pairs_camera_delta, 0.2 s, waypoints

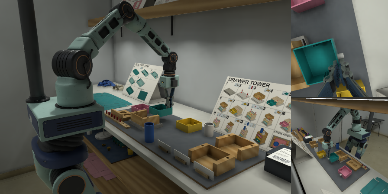R 135 60 1316, 2 97 24, 84 -15 52, 2. Base. Camera 466, -1 -97 -24

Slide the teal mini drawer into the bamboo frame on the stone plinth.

position x=+0 y=+10 z=+2 rotation rx=+0.0 ry=+0.1 rz=+0.1 grip=-2 | base forward=+0 left=+0 turn_left=+0.0
